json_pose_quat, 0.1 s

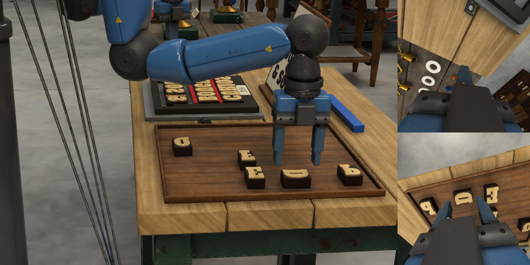R 316 -483 61, 0 0 -100, -89 46 0, 60. L 495 300 81, 0 0 -100, -99 13 0, 0. Base. Camera -422 -1330 536, 49 79 -36, 85 -52 2
{"right": {"position": [0.316, -0.483, 0.061], "rotation": [0.001, 0.519, -0.855, -0.001], "gripper": 0.060}, "left": {"position": [0.495, 0.300, 0.081], "rotation": [0.001, -0.660, 0.752, -0.001], "gripper": 0.000}, "base": [0.000, 0.000, 0.000]}

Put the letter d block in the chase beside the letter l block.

{"right": {"position": [0.317, -0.484, 0.056]}}
